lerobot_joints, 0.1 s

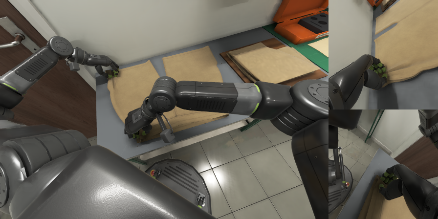R joints 92 -9 -93 100 98 -55 -28, 212 213 15, -1 2 -100, -67 74 2, 13, tips 16 41 119, 21 66 124, 4 71 124, -12 73 122, -27 75 109. L joints -47 77 57 94 108 -60 -45, 401 537 14, 1 0 -100, -86 51 -1, 9, tips 17 -43 118, 21 -65 123, 4 -70 123, -12 -73 122, -28 -75 110. Torso joints 170. Base. Head 29 52. Camera 146 39 452, 39 29 -87, 47 -88 -9
{"right_j1.pos": 92.4, "right_j2.pos": -9.2, "right_j3.pos": -93.2, "right_j4.pos": 100.4, "right_j5.pos": 98.5, "right_j6.pos": -54.5, "right_j7.pos": -27.6, "right_grip.pos": 13, "right_thumb_x.pos": 16.5, "right_thumb_y.pos": 40.9, "right_thumb_z.pos": 119.1, "right_index_x.pos": 20.9, "right_index_y.pos": 66.1, "right_index_z.pos": 123.8, "right_middle_x.pos": 3.9, "right_middle_y.pos": 71.0, "right_middle_z.pos": 123.9, "right_ring_x.pos": -12.0, "right_ring_y.pos": 73.1, "right_ring_z.pos": 121.7, "right_little_x.pos": -27.4, "right_little_y.pos": 74.9, "right_little_z.pos": 109.1, "left_j1.pos": -47.0, "left_j2.pos": 76.7, "left_j3.pos": 56.5, "left_j4.pos": 94.2, "left_j5.pos": 108.0, "left_j6.pos": -60.0, "left_j7.pos": -44.8, "left_grip.pos": 10, "left_thumb_x.pos": 16.9, "left_thumb_y.pos": -43.5, "left_thumb_z.pos": 118.3, "left_index_x.pos": 20.9, "left_index_y.pos": -65.3, "left_index_z.pos": 123.3, "left_middle_x.pos": 4.1, "left_middle_y.pos": -70.1, "left_middle_z.pos": 123.4, "left_ring_x.pos": -12.2, "left_ring_y.pos": -72.9, "left_ring_z.pos": 121.6, "left_little_x.pos": -27.7, "left_little_y.pos": -75.3, "left_little_z.pos": 109.6, "t1.pos": 169.9, "forward.pos": 0.0, "left.pos": 0.0, "turn_left.pos": 0.0, "pan.pos": 28.6, "tilt.pos": 51.7}

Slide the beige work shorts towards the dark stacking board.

{"right_j1.pos": 92.2, "right_j2.pos": -8.7, "right_j3.pos": -93.3, "right_j4.pos": 100.7, "right_j5.pos": 98.4, "right_j6.pos": -54.5, "right_j7.pos": -27.9, "right_grip.pos": 2, "right_thumb_x.pos": 16.5, "right_thumb_y.pos": 41.9, "right_thumb_z.pos": 120.1, "right_index_x.pos": 20.9, "right_index_y.pos": 60.1, "right_index_z.pos": 123.8, "right_middle_x.pos": 3.9, "right_middle_y.pos": 64.0, "right_middle_z.pos": 123.9, "right_ring_x.pos": -12.0, "right_ring_y.pos": 65.1, "right_ring_z.pos": 121.7, "right_little_x.pos": -27.4, "right_little_y.pos": 66.9, "right_little_z.pos": 109.1, "left_j1.pos": -46.9, "left_j2.pos": 77.1, "left_j3.pos": 55.9, "left_j4.pos": 94.2, "left_j5.pos": 108.2, "left_j6.pos": -59.4, "left_j7.pos": -44.8, "left_grip.pos": 0, "left_thumb_x.pos": 16.9, "left_thumb_y.pos": -46.5, "left_thumb_z.pos": 117.3, "left_index_x.pos": 20.9, "left_index_y.pos": -59.3, "left_index_z.pos": 122.2, "left_middle_x.pos": 4.1, "left_middle_y.pos": -65.1, "left_middle_z.pos": 123.4, "left_ring_x.pos": -12.2, "left_ring_y.pos": -67.1, "left_ring_z.pos": 121.6, "left_little_x.pos": -27.7, "left_little_y.pos": -70.2, "left_little_z.pos": 109.6, "t1.pos": 169.9, "forward.pos": 0.1, "left.pos": 0.0, "turn_left.pos": 0.0, "pan.pos": 28.5, "tilt.pos": 51.7}
